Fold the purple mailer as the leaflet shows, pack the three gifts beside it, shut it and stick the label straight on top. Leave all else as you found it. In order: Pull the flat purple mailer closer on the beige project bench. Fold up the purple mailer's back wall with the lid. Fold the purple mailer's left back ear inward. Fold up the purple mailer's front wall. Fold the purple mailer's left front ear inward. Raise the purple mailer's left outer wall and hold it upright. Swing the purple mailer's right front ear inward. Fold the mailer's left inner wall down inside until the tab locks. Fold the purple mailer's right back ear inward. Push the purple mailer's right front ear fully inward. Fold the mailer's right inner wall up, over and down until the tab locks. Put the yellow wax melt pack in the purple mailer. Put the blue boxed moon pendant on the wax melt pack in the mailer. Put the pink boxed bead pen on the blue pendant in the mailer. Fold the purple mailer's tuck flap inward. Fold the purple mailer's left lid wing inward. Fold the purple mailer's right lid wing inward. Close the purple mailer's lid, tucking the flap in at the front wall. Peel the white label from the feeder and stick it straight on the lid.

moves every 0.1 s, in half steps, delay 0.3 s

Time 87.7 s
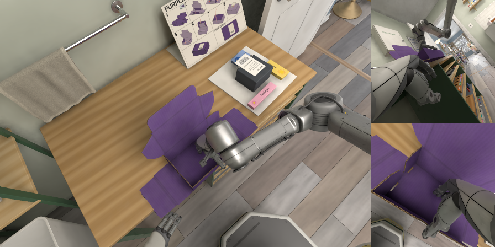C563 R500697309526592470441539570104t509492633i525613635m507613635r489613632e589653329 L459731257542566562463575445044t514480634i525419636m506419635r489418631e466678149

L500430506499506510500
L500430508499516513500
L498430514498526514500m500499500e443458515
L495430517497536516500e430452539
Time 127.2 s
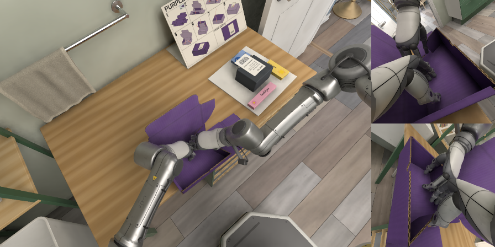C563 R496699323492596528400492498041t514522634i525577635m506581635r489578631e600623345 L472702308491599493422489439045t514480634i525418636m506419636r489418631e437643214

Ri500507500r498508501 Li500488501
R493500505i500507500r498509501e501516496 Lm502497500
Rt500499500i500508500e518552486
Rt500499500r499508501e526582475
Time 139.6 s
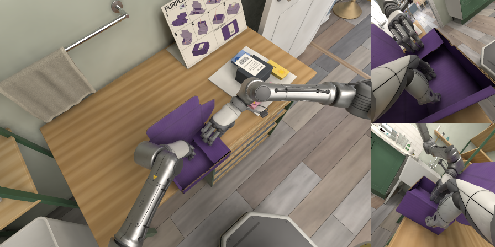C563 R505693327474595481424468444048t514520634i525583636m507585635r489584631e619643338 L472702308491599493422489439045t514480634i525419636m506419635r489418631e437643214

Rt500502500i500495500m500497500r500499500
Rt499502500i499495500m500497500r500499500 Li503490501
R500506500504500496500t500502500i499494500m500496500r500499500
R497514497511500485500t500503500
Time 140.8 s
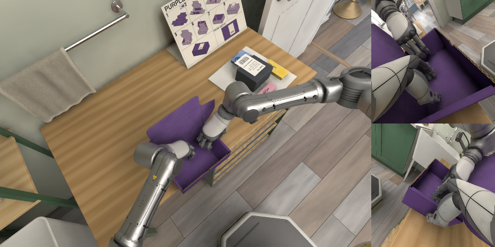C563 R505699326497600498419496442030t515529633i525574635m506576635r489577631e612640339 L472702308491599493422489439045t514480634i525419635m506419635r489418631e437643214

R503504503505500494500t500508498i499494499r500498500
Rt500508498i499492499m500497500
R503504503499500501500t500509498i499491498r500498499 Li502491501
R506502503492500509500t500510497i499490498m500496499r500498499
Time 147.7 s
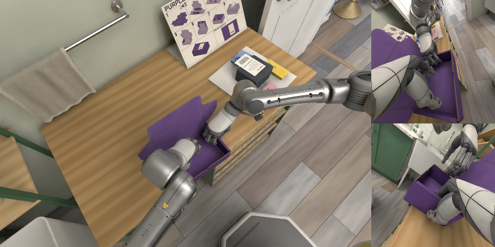C563 R506700328485598489420481442004t516536633i525557635m506556636r489557631e618642338 L484676299496600494459493409078t511496634i525402635m506402635r489401631e433643205

Rt500514496 L566492481504452498500
Rt500514496 L564490483503452500500
Rt500514496i498493497 L566488481503454500500
Rt500514495 L564490480503454500500
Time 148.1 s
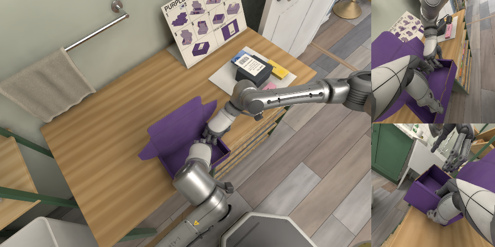C563 R506700328485598489420481442004t516536633i525557635m506556636r489557631e618642338 L497674296499600496493496400099t509506634i525391635m506392635r489391632e441653211

Rt499514495 L563494484503456500500
R500506497t499514496 L551504506500472500500
R500512497t499514496 L538514529
Rt499514496 L529520542
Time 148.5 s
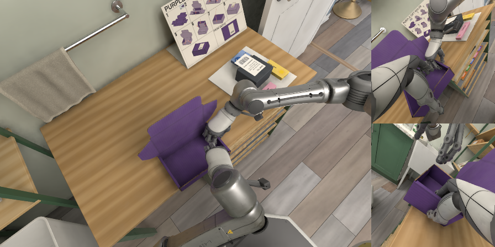C563 R506700328485598489420481442004t516536633i524557635m506556636r489557631e618642338 L510672292501600499527499404099t509506634i525391635m506392635r489391632e455661222

Rt499514496 L528520544
Rt499514496 L528520544500500500500
Rt499514495 L525518541e520494529
Rt499514495 L515512525
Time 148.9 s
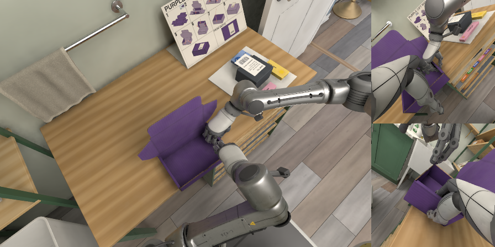C563 R506700328485598489421481442004t516536633i524557635m506556636r489557631e618643338 L518675298500600498535498406099t509506634i525391635m506392635r489391632e462663230

Rt499513496
Rt498513496i499493497
Rt498513496 L497498497
Rt498513496
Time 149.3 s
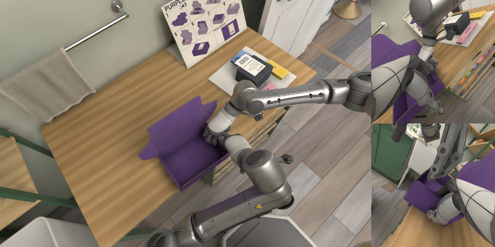C563 R506700328485598489421481442004t516536633i524557635m506556636r489557631e618643338 L522678305500600498535498406099t509506634i525391635m506392635r489391632e465662234

Rt498513496
Rt498513496 L497500497
Rt498513496 L494500497
Rt498513496
Rt498513496 L497498497
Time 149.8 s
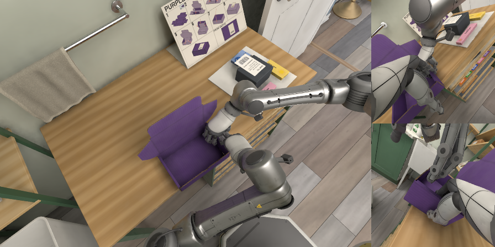C563 R506700328485598489421481442004t516536633i524557635m506556636r489557631e618643338 L522678305501600499535498406099t509506634i525391635m506392635r489391632e465662234

Rt498513496
Rt498513496
Rt498513496 L499502499
Rt497513496 L497516497500504500500
Rt497513496i499494498 L494528497500506500500
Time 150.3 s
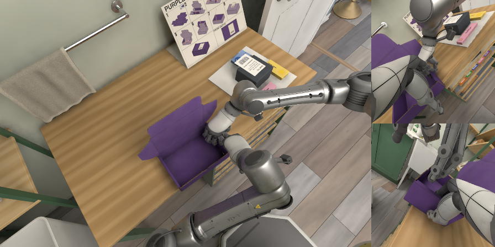C563 R506700328485598489421481442004t516536633i524557635m506556636r489557631e618643338 L521678305501600499535498406099t509506634i525391635m506392635r489391632e465662233

Rt497513496m499492496 L496528499500506500500
Rt497513496 L499524499
Rt497513496 L500520497
Rt497513496 L500518497
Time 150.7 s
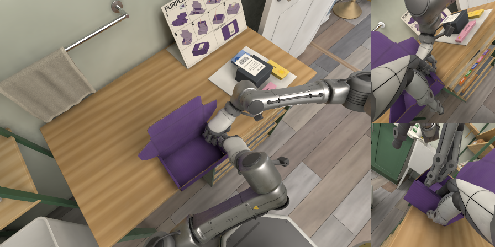C563 R506700328485598489421481442004t516536633i524557635m506556636r489557631e618643338 L521682305500600498532498405099t509506634i525391635m506392635r489391632e463663231

Rt497513496 L497520497
Rt497513497 L497526497
Rt497513496 L497530497
Rt496513496 L499534499
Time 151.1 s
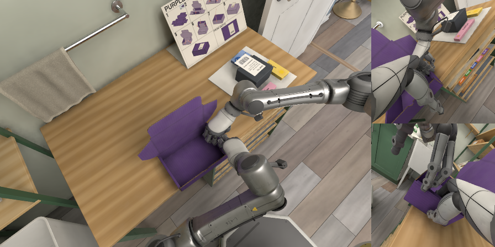C563 R506700328485598489421481442004t516536633i524557635m506556636r489557631e618643338 L521685305500600500532500405099t509506634i525391635m506392634r489391632e463665229

Rt496513496 Lm500499503
R500508497t496513496
Rt496513496 Lm501498505
Rt496513496
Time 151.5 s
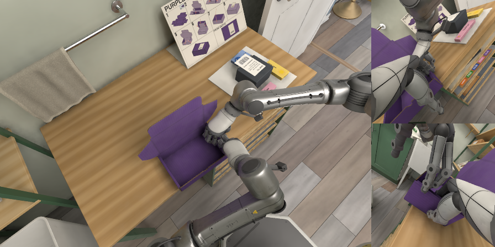C563 R507700328485598489421481442004t516536633i524557635m506556636r489557631e617643338 L521686305498600504532504405098t509506634i525391635m506392632r489391632e463665228

Rt497518494i499491496m500490495 L497524497m501497505
Rt499529488i497485493m500487493r500497499 L497512497
Rt499523492i498488495m500490495 L497494497m500496505e496488510
Rt499506498i499497499m499497499r500499500 L497480494488502495500m500496503
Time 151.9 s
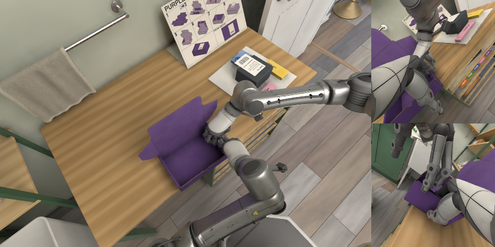C563 R507700328485598489420481442004t516536633i525557635m506556636r489557631e617643338 L521686305498600504532505405098t509506634i525391635m507393634r489391632e463665228

Rt500499500i501501500m499500500r500501500 L490466488
Rt500499500m499501500 L477454469m500501498
Rt500499500i500501500r500502500 L464450451m500502497
Rt500499500i500501500m500501499 L457452440
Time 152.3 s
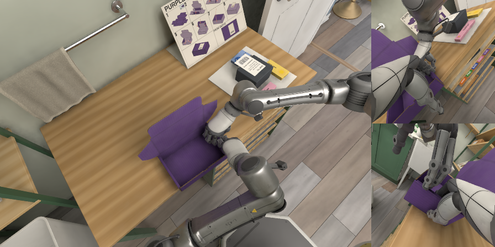C563 R506701328485598489421481442006t516535633i525558635m506557636r488558632e618643338 L519681304500600500531500405100t509506634i525391635m507389638r489391632e462663229

R501494496t499497500i499504500m500503500r500504500 L461456445
R503476497503504497500t499492500i500509500m500511500r500509500 L476474464e475486483
R503458500504506496500t498489500i500514500m500514499r500511499
R504444501507508493500t498488501i500515500m501514499r500514500
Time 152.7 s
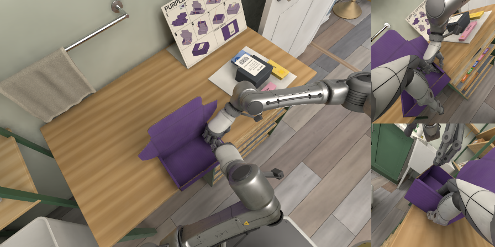C563 R507701328485598489420481442010t516533633i525560635m505559636r488560631e618643338 L512673294500600499531499405099t509506634i525391635m507391635r489391632e456661223

R503436500508506488500t498489501i500513500m501514500r500511500
R498424496512504481500i500508500r500511500
R494424495515500478500t500497500r500507500
R496448496511500485500t500501500i500502500
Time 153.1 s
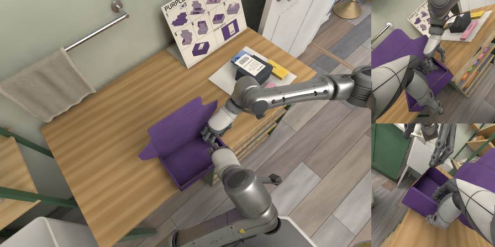C563 R508691328490599493417488446040t514520634i524577635m506576635r488575631e619636341 L511672293500600499531499405099t509506634i525391635m507391635r489391632e454660223

Rt500502500
Rt500503500
hold
hold
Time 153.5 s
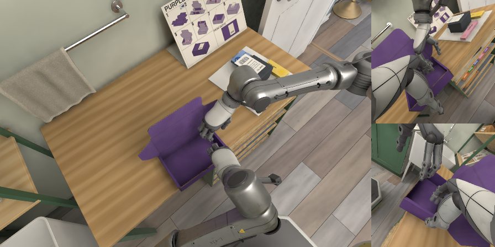C563 R507681328500600500416500446047t513518634i525581635m506581635r488582631e614628344 L510672293500600499531499405099t509506634i525391635m507391635r489391632e454660223

Rt500501500
hold
L501498496
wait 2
R507496501500504500500m500501500 L500500497500504500500
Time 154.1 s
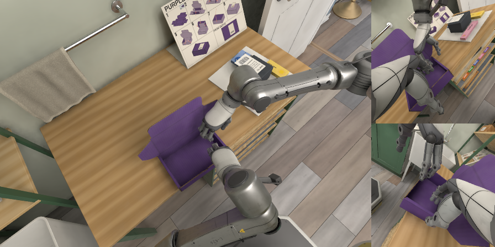C563 R507681328500600500416500446045t514520634i525581635m506581635r488582631e614629344 L511672293500600499531499405099t509506634i525391635m507391635r489391632e454660223

R543484515500524500500t499496500i500504500m500504500r500504500 L495502490500524500500t500497500i500504500m500504500r500503500
R585470534500548500500t499493500i500508500m500508500r500508500 L491506483500546500500t501496500i500505500m500505500r500504500
R617470550500564500500t498490500i500510500m500510500r500510500 L489506479500558500500r500504500
R627478559500568500500t498489500i500511500m500511500r500511500 L488506478501562499500t500497500i500502500
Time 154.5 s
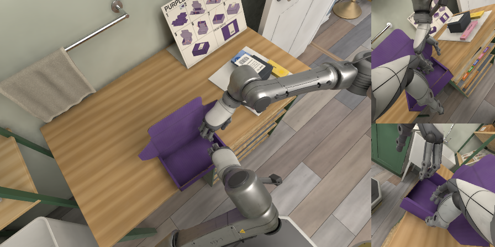C563 R508680329500600500415500448045t514520634i525581635m506582635r488582631e619628344 L511672293500600499528499404099t509506634i525391635m507391635r489391632e452660221

R623486576500566500500t498489500i500511500m500511500r500511500 L486506479501562499500t500488501i499507501m500504500
R611492592500560500500t498489500i500511500m500511500r500511500 L486508479501562499500t500499500i500501500m500501500
R597496607500552500500t498489500i500511500m500511500r500511500 L485508481501560499500t500502499i500498500
R588498615501548499500t498489499i500510500m500511499r500510500 L485510481500560497500t499506499
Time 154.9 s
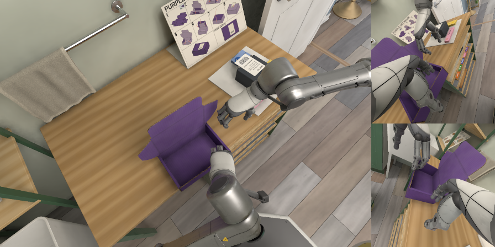C563 R532675340500600500401500490069t512508634i525594635m506594636r488594631e648622338 L508673289499600499488499401089t510501634i525397635m507396635r489395631e441653209

R585496618501544499500t498490498i500510499m500511499r500510499e540462482 L485510481500562497500
R585498618501542499500t499490497i500510497m500511498r500511498 L485510481501562499500
R584496619501542499500t499488495i500510495m500510496r500511496 L485512481501560499500
R582498618501542499500t499489494i500510494m500510494r500510495 L485518484500560497500
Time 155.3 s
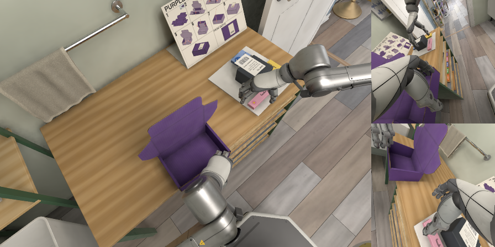C563 R552675362500600500404500527098t509494634i525609635m506608635r488608631e662614332 L505675285499600499447499415088t510501634i525396636m507397635r489395631e433643201

R584496619501544499500t499493496r500507495 L485534489499558499500
R582500618501542499500m500504498 L487550496500552500500
R575510614503540500500 L489568509500532500500
R563524603503536500500 L491578519
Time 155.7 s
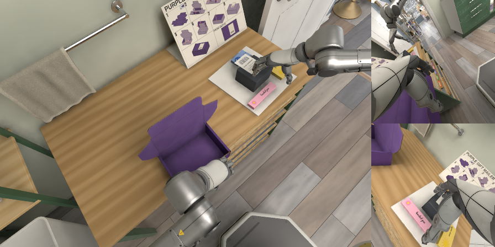C563 R570674387500600499416500554104t508481628i525621630m507621630r488622627e667609329 L503679282499600500416499446089t510502634i525396636m507397635r489395631e428634201

R535552575501524499500 L489562527500502500500
R506570544 L483536531
R494554516 L478514534501498499500
R493522502 L478502534501496499500
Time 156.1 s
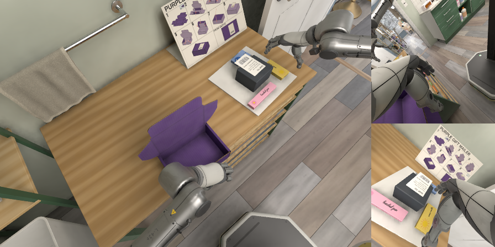C563 R585678410499600499434500575104t508479627i525623628m507624629r488624624e664614331 L500693285499600500407499463089t510502634i525396636m507397635r489395631e431639205

L476496535501494501500
L478496536501494501500
L478498536500494500500
L479500535500494500500
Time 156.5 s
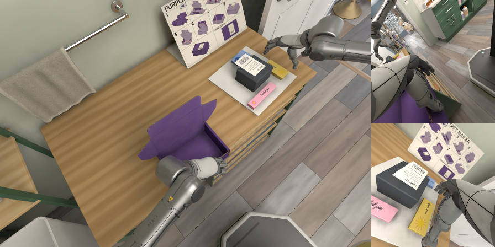C563 R584687414500600500435500576104t508479627i525623628m507624629r488624624e661619332 L496696293500600500408500462089t510502634i525396636m507397635r489395631e432639208

R500498497 L480498528
L482496516
L487488488501504501500
L487474464501510501500
